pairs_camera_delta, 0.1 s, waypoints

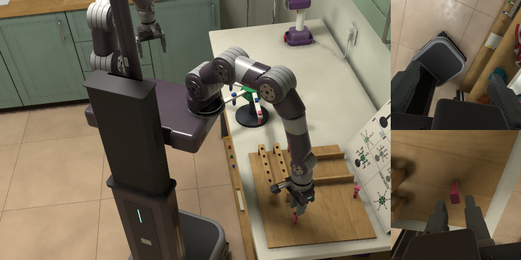R 345 263 1537, 7 73 68, 43 59 -68, 26. L -188 -344 1993, 7 73 68, 96 -24 16, 94. Base. Camera 1363, -7 -73 -68

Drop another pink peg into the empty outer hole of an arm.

R: position x=+1 y=+11 z=+10 | L: position x=+0 y=+0 z=+0 rotation rx=+0.3 ry=+0.3 rz=+0.2 | base forward=+0 left=+0 turn_left=+0.0
